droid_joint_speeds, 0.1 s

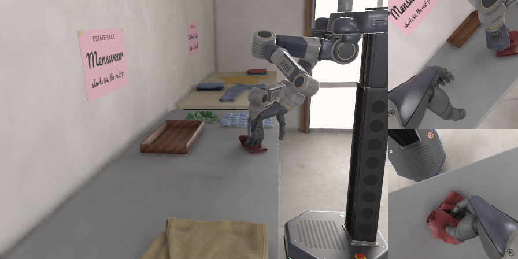R joints -37 47 -28 49 10 -98 -60, 427 89 808, 35 -67 -66, -31 58 -75, 17, tips 15 31 125, 21 62 125, 4 62 125, -13 63 122, -28 64 109. L joints 5 95 114 111 -58 -98 -140, 363 396 932, 8 -3 -100, -93 36 -8, 76, tips 15 -1 124, 21 -93 126, 4 -92 125, -13 -92 122, -27 -91 109. Torso joints 598. Base. Camera 422 1674 1357, 17 -94 -30, -99 -16 -5

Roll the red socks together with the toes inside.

[0.18, -0.15, 0.17, 0.31, 0.26, 0.07, -0.20, 0.77, -0.003, 0.003, 0.009, 0.000, 0.000, 0.000, 0.001, 0.012, 0.000, 0.000, 0.000, 0.000, 0.000, 0.000, 0.000, 0.00, 0.00, 0.00, 0.00, 0.00, 0.00, 0.00, 0.21, 0.000, 0.000, 0.000, 0.000, 0.000, 0.000, 0.000, 0.000, 0.000, 0.000, 0.000, 0.000, 0.000, 0.000, 0.000, 0.000, 0.000, 0.000, 0.00]
